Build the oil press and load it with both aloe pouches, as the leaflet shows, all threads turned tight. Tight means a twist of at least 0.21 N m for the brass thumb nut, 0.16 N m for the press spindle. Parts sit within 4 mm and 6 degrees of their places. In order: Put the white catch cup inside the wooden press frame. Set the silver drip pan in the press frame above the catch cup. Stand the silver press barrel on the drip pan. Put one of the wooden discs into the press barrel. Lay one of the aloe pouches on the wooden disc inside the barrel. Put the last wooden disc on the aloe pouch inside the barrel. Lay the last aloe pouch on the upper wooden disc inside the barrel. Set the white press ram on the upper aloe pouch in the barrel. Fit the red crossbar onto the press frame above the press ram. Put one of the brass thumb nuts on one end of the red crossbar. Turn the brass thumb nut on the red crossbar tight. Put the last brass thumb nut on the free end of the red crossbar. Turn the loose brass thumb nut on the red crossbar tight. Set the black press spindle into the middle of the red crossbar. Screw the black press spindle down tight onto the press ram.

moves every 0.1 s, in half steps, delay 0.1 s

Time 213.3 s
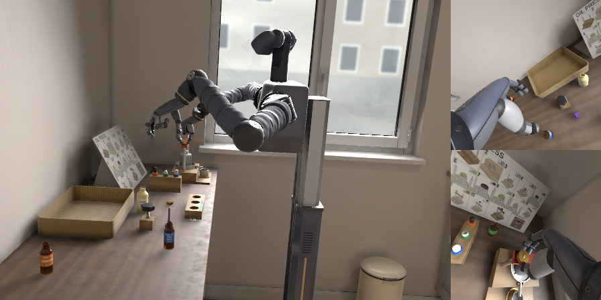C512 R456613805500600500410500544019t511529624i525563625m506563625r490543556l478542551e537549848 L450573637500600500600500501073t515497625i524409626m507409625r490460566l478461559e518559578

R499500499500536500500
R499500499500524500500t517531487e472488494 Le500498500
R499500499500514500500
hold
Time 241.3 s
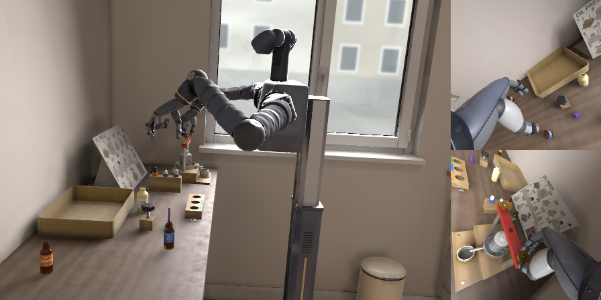C512 R457612844501600500415501447020t513528624i524563626m506563625r490543556l478542551e553550849 L451573637500600500600500501073t515497625i524409626m507409625r490460566l478461560e519559578

R503502500500578500500
R501502499501574501500
R501502499500572500500
R501502499500574500500
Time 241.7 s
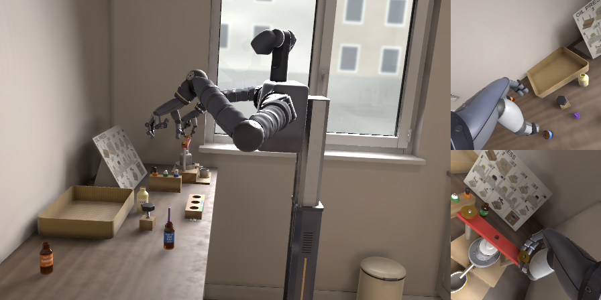C512 R457612845500600500400500502020t513529624i524564626m506563625r490543556l478542551e559550849 L450573637500600500600500501073t515497625i524409626m507409625r490460566l478461560e519559578

R501502499501576499500
R500502497501580499500
R500502497501590499500t507529489m500487494
R501502499501598499500
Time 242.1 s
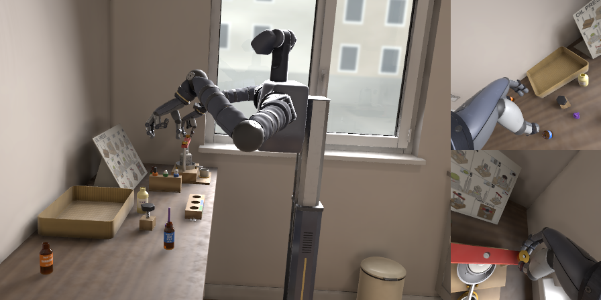C512 R457612844500600499418500557020t513529624i524564626m506563625r490543556l478542551e553549849 L450573637500600500600500501073t515497625i524409626m507409625r490460566l478461560e519559578

R500502500501604499500
R499502499501608499500
R499502499500610497500e395500488
R499502499500610497500
